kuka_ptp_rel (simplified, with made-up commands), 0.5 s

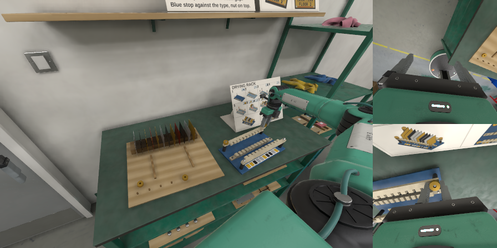R joints 71 85 -83 62 -86 79 -18, 455 -807 89, 1 1 -100, -9 -100 -1, 27. L joints 99 55 -88 107 98 -97 53, 553 287 264, 0 0 -100, 0 -100 0, 110. Torso joints 624. Base. Head -32 38. Camera 127 -46 627, 67 -41 -62, -53 -85 0

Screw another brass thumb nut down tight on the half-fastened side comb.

R: PTP_REL {A1 5.66, A2 0.04, A3 -6.35, A4 0.19, A5 0.82, A6 -0.28, A7 58.20}
R: GRIP(15.9)
L: PTP_REL {A1 0.44, A2 0.00, A3 -0.37, A4 -0.03, A5 0.23, A6 0.08, A7 -0.04}
SET_torso({t1 -1.3})
